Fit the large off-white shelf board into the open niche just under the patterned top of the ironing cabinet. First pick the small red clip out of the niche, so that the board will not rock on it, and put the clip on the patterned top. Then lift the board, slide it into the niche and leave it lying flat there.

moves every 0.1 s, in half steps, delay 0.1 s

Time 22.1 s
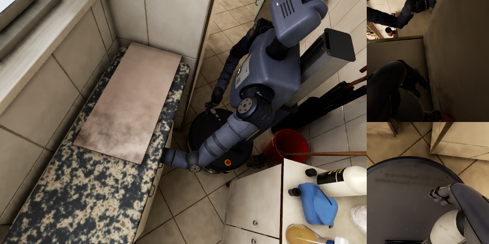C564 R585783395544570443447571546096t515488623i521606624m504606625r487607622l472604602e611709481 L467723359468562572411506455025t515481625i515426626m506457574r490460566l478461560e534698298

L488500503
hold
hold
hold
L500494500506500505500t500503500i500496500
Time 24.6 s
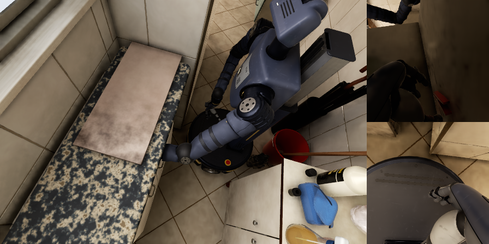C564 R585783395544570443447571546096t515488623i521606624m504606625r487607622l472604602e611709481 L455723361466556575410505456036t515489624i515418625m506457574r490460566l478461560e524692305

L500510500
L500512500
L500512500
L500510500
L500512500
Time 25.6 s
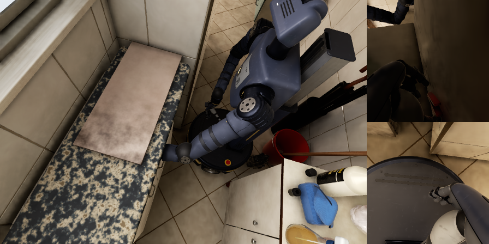C564 R585783395544570443447571546096t515488623i521606624m504606625r487607622l472604602e611709481 L455726361466556575410504456036t513489624i515418625m506457574r490460566l478461560e524692305

Lt506500501
hold
L502502501t503495501i500505500
Lt502496500
Lt501496500i500505500
Lt502496500i500505500
Lt502496500i500505500
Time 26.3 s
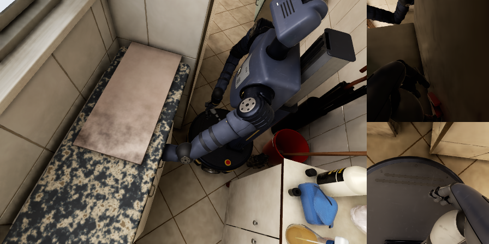C564 R585783395544570443447571546096t515488623i521606624m504606625r487607622l472604602e611709481 L455726361466556575410504456032t513487625i515423626m506457574r490460566l478461560e524693305

Lt502496500i500505500
Lt502495500i500505500
Lt503495500i500505500
Lt503495500i500506500
Lt503494500i500506500
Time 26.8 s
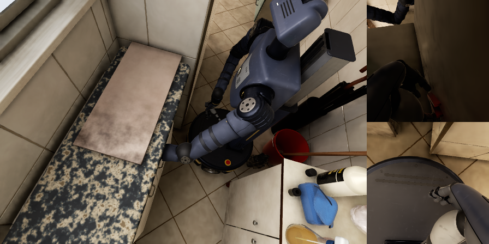C564 R585783395544570443447571546096t515488623i521606624m504606625r487607622l472604602e611709481 L455726361466556575410505456024t513483625i515431626m506457574r490460566l478461560e524693305

Lt502494500i500506500
Lt502494500i500506500
Lt502494500i500506500
Lt502494500i500506500
Lt502493500i501507500
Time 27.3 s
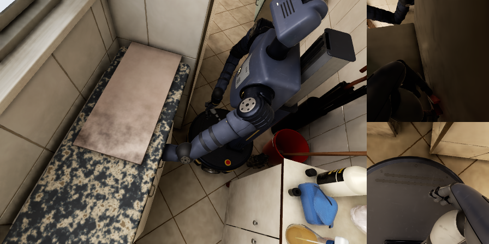C564 R585783395544570443447571546096t515488623i521606624m504606625r487607622l472604602e611709481 L455726361466556575410505456014t513477625i515439626m506457574r490460566l478461560e524693305

Lt502493500i501507500
Lt502493500i501508499
Lt502493500
Lt502494498i501508497
Lt502488496i502514495m500500497r500500497l501500498
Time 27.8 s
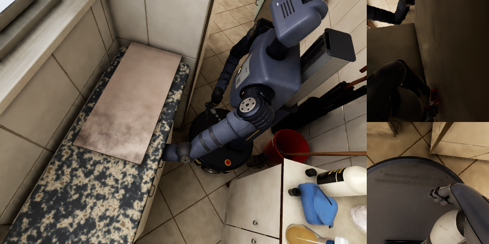C564 R585783395544570443447571546096t515488623i521606624m504606625r487607622l472604602e611709481 L455726361466556575410505456005t513471625i516445627m506457574r490460566l478461560e524693305

Lt503482494i504520492
Lm500500497r500500497l501500497
Li504520492m500500497r500500497l501500497
Lm500500497r500500497
Lm500500497r500500497l500500498
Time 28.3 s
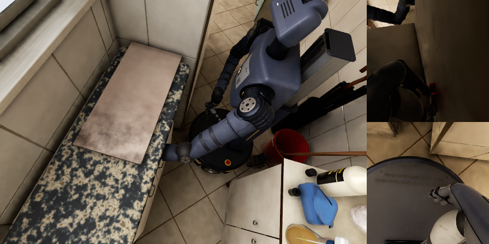C564 R585783395544570443447571546096t515488623i521606624m504606625r487607622l472604602e611709481 L455726361466556575410505456002t514469624i516446626m506456569r490460562l479461555e524693305

Lt503483494m500500497r500500497l500500498
hold
L498500499m500500497r500499497l500499498
L504494498
L513488492t502484495i503519492m500500497l500499498
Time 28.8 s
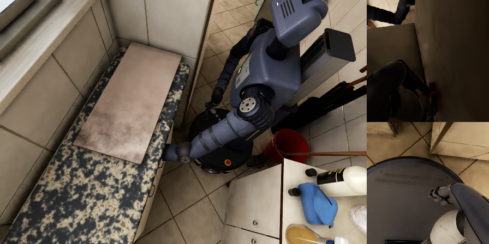C564 R585783395544570443447571546096t515488623i521606624m504606625r487607622l472604602e611709481 L455726361466557575410505456002t514469624i516446626m506456566r491460558l479460553e524693305

L536484479500498500500t501489497i502513495m500499498r499499499
L557486465500494500500t501492499i500510497l500499499
L570490458500494500500t503491498i498510496r499498499
L576494453500494500500t504489497i502512495
L578496451500494500500t503486496i502513495e585516444
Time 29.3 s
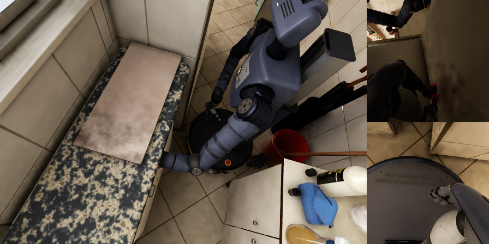C564 R585783395544569443447571546096t515488623i521606624m504606625r487607622l472604602e611709481 L469722353463557573412504452003t514470625i517448626m506455563r490458556l478459551e536697293

L578498451503494500500t503481494i502512495
L578498451503494500500t503479494i502512495
L576498450501494498500i503513494
L576498453501494498500i503514494e586494460
L576498453500494500500t503481494i502518492e588492467
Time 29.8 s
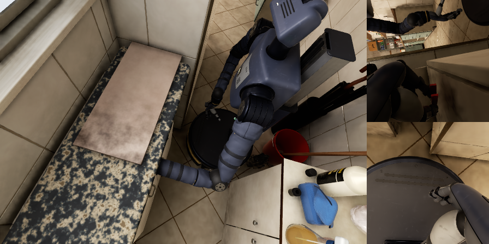C564 R585783395544569443447571546096t515488623i521606624m504606625r487607622l472604602e611708481 L490722338458557571416505446002t514469624i521447626m506455563r490457556l478459551e560699278

L576498453500494500500i497519492e590488471
L576498450501494498500t507485495e590484478
L576498450501494498500t506484495i503517493e591484486
L574498453500494500500e586484493
L565498461498494499500e577486498
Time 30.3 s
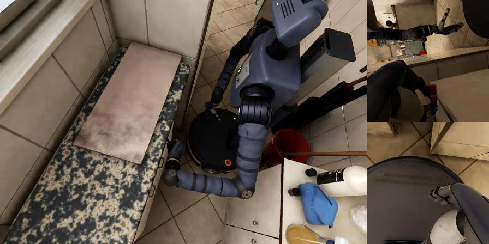C564 R585783395544569443447571546096t515488623i521606624m504606625r487607622l472604602e611708481 L510721324453556568420505441001t515467624i517448626m506455563r490457556l478459551e585695270

L553498467500496497500
L539500475501496498500
L528500483t500485495i502514494
L513500492t500488497i502511496m500499499
Lt499493498i501506498
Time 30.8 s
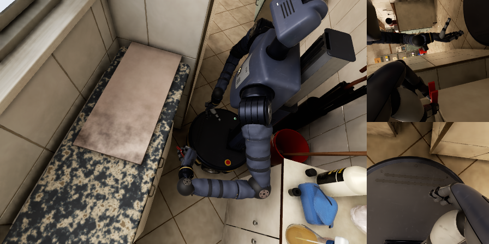C564 R585783395544570443447571546096t515488623i521606624m504606625r487607622l472604602e611709481 L522720317451557566422505438001t516468624i516448626m506455563r490457556l478459551e601692270

Lm500499500
Li501508497m500500501
R500498500 Lm500501501
R500492500e500492500 L500492500e500492500
R500480500e500480500 L500480500e500480500
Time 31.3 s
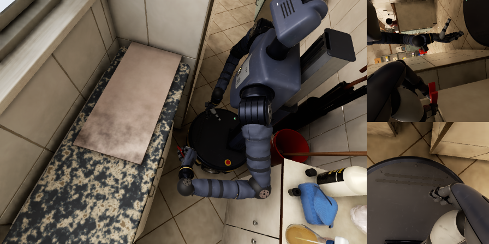C564 R585782395544570443447571546096t515488623i521606624m504606625r487607622l472604602e611709481 L522720317451557566422506438002t515468624i516447626m506455563r490457556l478459551e601692270

R500468500e500466500 L500468500e500468500
R500458500e500460500 L500458500e500460500
R500450500e500456503 L500450500e501456498
R500452500e500458503 L500450500e501456498
R500458500e500460500 L500456500e500458500
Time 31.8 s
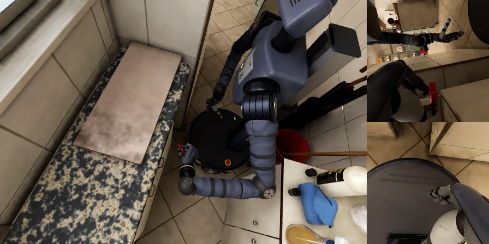C564 R585770395544570443447571546096t515488623i521606624m504606625r487607622l472604602e611697481 L522708317451557566422506438002t515468624i516447626m506455563r490457556l478459551e601680270

R500460500e500460500 L500460500e500460500
R500458500e500460500 L500460500e500460500
R500458500e500460500 L500458500e500460500
R500460500e500460500 L502458501e500460500
R500462500e500460500 L502462501e502460501
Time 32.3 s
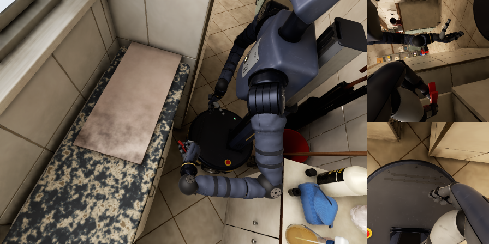C564 R585760395544570443447571546096t515488623i521606624m504606625r487607622l472604602e611689481 L522698317451557566422506438002t515469624i516447626m506455563r490457556l478459551e601672270

R500460500e500460500 L500460500e500460500
R500460500e500460500 L500460500e500460500
R500460500e500460500 L500460500e500460500
R500462500e500460500 L500462500e500460500
R500462500e500460500 L500462500e500460500
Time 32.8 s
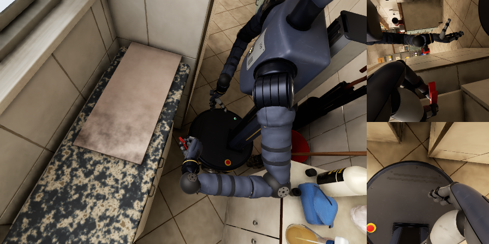C564 R585749395544570443447571546096t515488623i521606624m504606625r487607622l472604602e611677481 L522687317451557566422506438003t515469624i516447626m506455563r490457556l478459551e601660270

R500462500e500460500 L500462500e500460500
R500468500e501460498 L500468500e500462503
R500478500e500468497 L500478500e500470503
R500490500e498484499
Lt500492498
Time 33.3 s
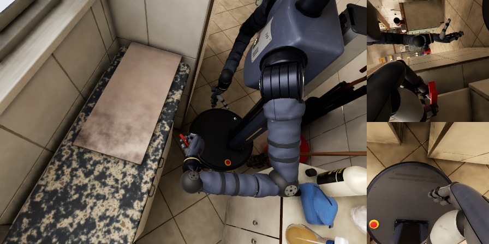C564 R585741395544570443447571546096t515488623i521606624m504606625r487607622l472604602e611667481 L522679317451557566422506438004t515469624i516446626m506455563r490457556l478459551e601650270

hold
hold
hold
L496488495500492500500
L492480487500482500500
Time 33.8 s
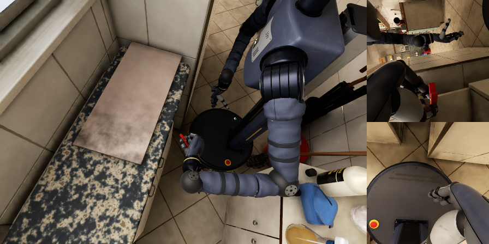C564 R585741395544570443447571546096t515488623i521606624m504606625r487607622l472604602e611667481 L522678316451557566422506437004t514470624i516446626m506455563r490457556l478459551e601650270

L490470480500472500500
L487464475500466500500
L486462472500464500500
L485462471500462500500t501490498i502510497
L483460472500462500500t500491498
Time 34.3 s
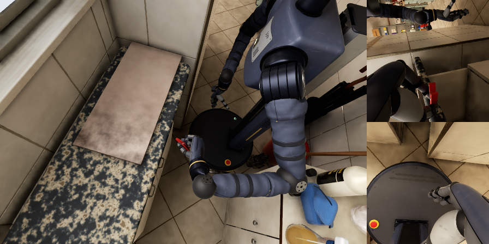C564 R585741395544569443447571546096t515488623i521606624m504606625r487607622l472604602e611667481 L518670309434557549444506418004t514470624i516446626m506455563r490457556l478459551e609649273

L485460473500462500500
L485462473500462500500
L483462472500464500500t502490497i501511496
L481462473500464500500t502491498i501509497
L479464471499462502500i501509497
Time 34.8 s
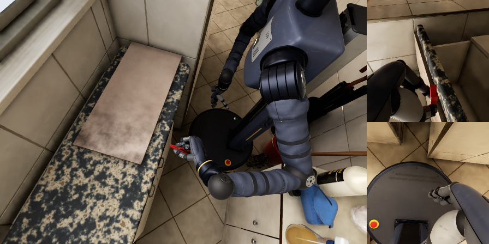C564 R585741395544570443447571546096t515488623i521606624m504606625r487607622l472604602e611667481 L512659301422558523476506403003t513469624i516447626m506455563r490457556l478459551e616649276

L473470469499462502500
L463476467500464500500e492508501
L446486459502464501500
L432498451500464500500
L422506448500464500500t502489497i502512496
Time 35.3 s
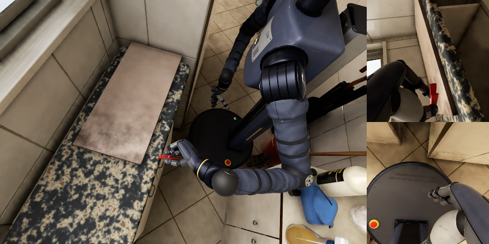C564 R585741395544570443447571546096t515488623i521606624m504606625r487607622l472604602e611667481 L501653290419558495511506401003t513469624i516446626m506455563r490457556l478459551e615650276

L414512445499464502500t502487496i502514495
L412514443499466502500t503485495i503515494
L412516443500466500500t503483495i503517493
L411516445498466499500t503482494i503518492
L414518447498468499500i503517493m500500499
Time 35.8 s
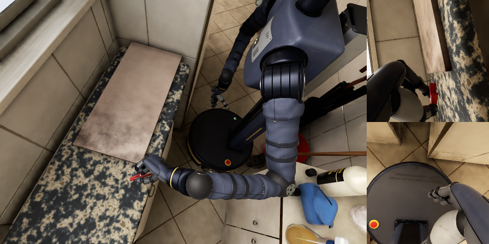C564 R585741395544570443447571546096t515488623i521606624m504606625r487607622l472604602e611667481 L477656274425558469542506410002t514469624i516447626m506455563r490457556l478459551e599651270

L430526457499476502500
L450536470499484502500
L472536481
L484530491
L491524496t504487496i502514494
